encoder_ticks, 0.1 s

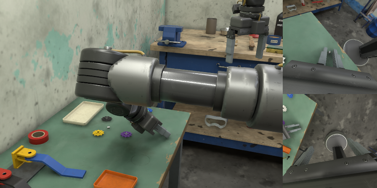R joints 137 -8 -110 87 -64 48 -172, 455 47 267, 0 0 -100, 0 -100 0, 110. L joints 97 54 -122 93 -30 38 50, 531 275 17, -1 -73 -68, -100 2 0, 18. Torso joints 622. Camera -227 740 523, 82 -41 -39, -44 -90 1
3608,1960,794,3040,1316,2592,86,110,3157,2668,663,3109,1708,2483,2613,18,622

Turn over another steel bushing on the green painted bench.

3608,1960,794,3040,1316,2592,86,110,3157,2668,663,3108,1708,2483,2613,6,622
